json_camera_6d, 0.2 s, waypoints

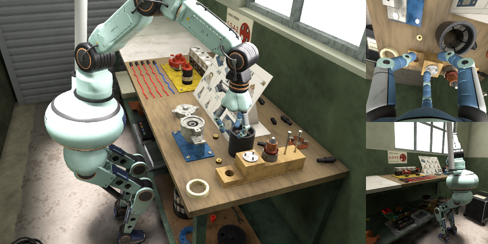R 168 23 1018, -1 84 55, 100 1 1, 52, tips 0 -34 147, 29 17 147, -30 17 147. Base. Camera 1509, 0 -84 -55
{"arm": {"position": [0.168, 0.023, 1.018], "rotation": [-0.005, -0.550, 0.835, 1.000, 0.007, 0.011], "gripper": 0.052, "thumb": [0.000, -0.034, 0.147], "index": [0.029, 0.017, 0.147], "middle": [-0.030, 0.017, 0.147]}, "base": [0.000, 0.000, 0.000]}

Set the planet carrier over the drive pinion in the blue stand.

{"arm": {"position": [0.191, 0.038, 0.999], "rotation": [0.100, -0.544, 0.833, 0.995, 0.058, -0.081], "gripper": 0.052, "thumb": [0.000, -0.034, 0.147], "index": [0.029, 0.017, 0.147], "middle": [-0.029, 0.016, 0.147]}, "base": [0.000, 0.000, 0.000]}
